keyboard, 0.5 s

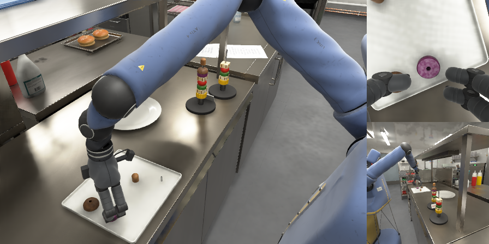R -199 629 471, -4 100 -7, 53 -3 -84, 46, tips 0 -35 159, 15 34 160, -15 34 160. Base. Camera 1552, 1 59 81, 100 -1 0

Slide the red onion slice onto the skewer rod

> f4
